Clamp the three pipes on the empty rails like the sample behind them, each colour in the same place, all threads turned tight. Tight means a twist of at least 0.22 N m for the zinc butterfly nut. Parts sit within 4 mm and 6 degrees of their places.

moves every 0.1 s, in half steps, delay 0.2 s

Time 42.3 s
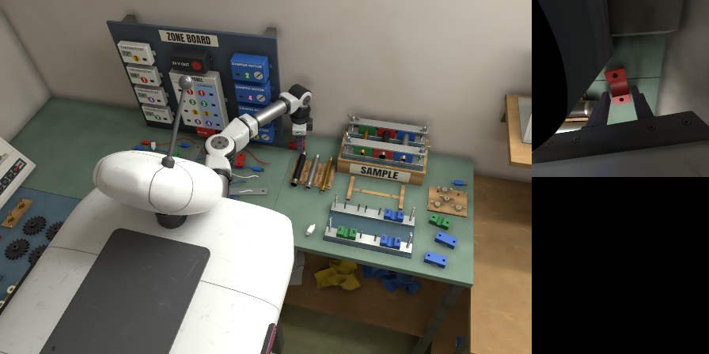C550 R508794534500600501512499599038e446728468

hold
R500500500500500500463
hold
hold
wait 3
R500496500
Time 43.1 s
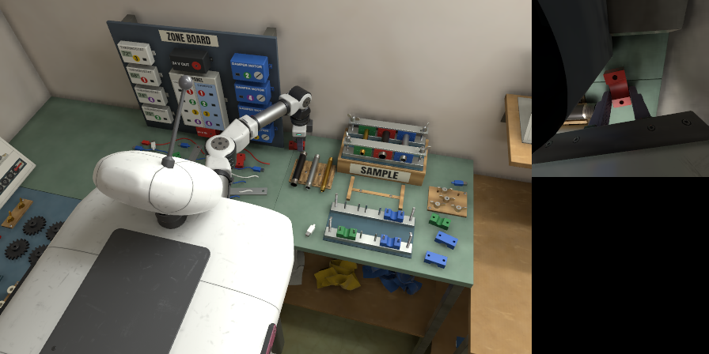C550 R508795534500600501512499599030e446729468

R500482500
R503462496
R507436487
R512418472500502502500
R522420449500504502500
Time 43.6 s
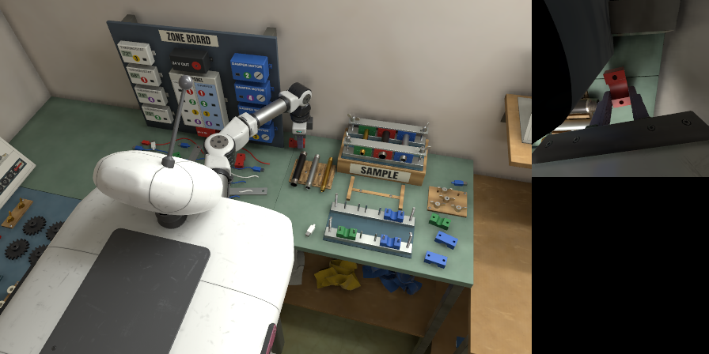C550 R509788533500600501512499599030e445725467

R535436427498504500500
R544458411498504500500
R547476405498504500500
R552488402500506500500
R553494405500506500500
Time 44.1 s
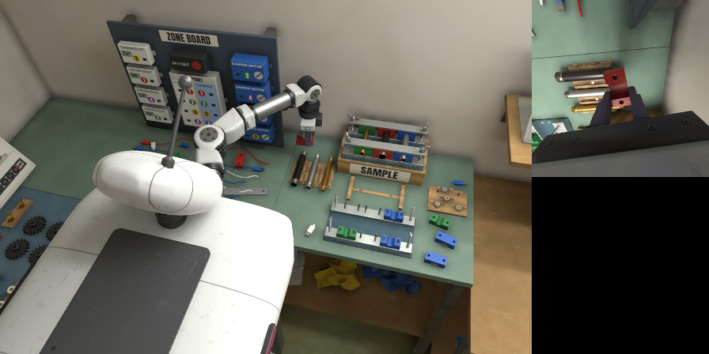C550 R517773515500600501516499599030e440716466

R557496405498506500500
R559496406498506500500
R561496406
R563494408500506500500
R566494411
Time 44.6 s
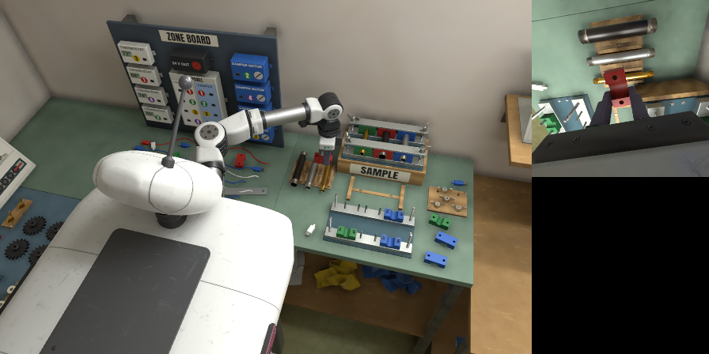C550 R532772490500600501520499598030e444713466

R568496414500506500500
R570496414498506500500
R570496416498506500500
R572498416500506500500
R573504419
